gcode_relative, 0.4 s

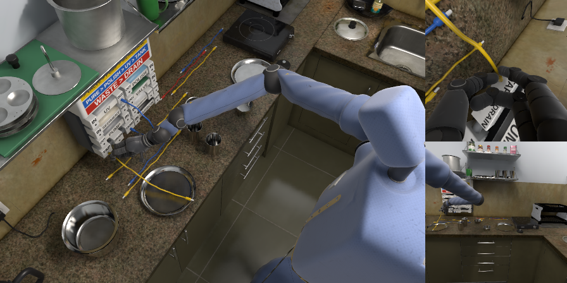R 1008 88 129, 67 48 -57, 29 54 79, 0, tips 0 -6 169, 15 12 176, -15 -26 119. Base. Camera 200 567 1502, 30 -47 -83, -84 -54 0

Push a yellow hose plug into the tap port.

G91 G1 X17.8 Y1.0 Z-0.2
M100 (thumb) 0.0 3.1 -3.0
M100 (base) -0.3 -0.1 0.0
